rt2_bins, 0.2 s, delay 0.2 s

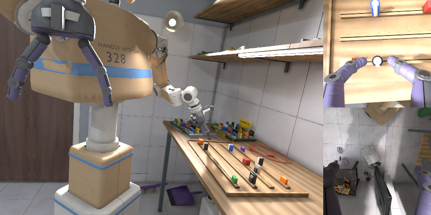R 241 -342 1139, 0 0 -100, 77 64 0, 126, tips 0 -74 146, 0 74 147. L 295 423 893, 40 32 -86, 62 -79 0, 34, tips 0 26 146, 0 -25 146. Base. Camera 546 -554 1204, -47 86 -19, 86 49 11

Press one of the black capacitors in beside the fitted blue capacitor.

0 128 128 128 128 128 128 0 128 128 128 128 128 128 129 128 114 128 128 128 213 128 127 128 128 130 128 128 128 128
